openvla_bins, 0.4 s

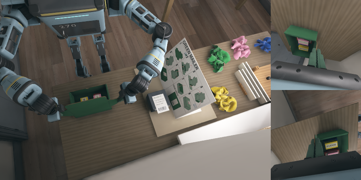R -405 129 911, -8 34 94, -26 -92 31, 2. L -92 56 964, -54 41 73, 28 91 -31, 2. Base. Camera 1095, 7 -36 -93

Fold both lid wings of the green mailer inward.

127 118 132 123 147 178 0 122 116 131 131 109 77 1 128 128 128
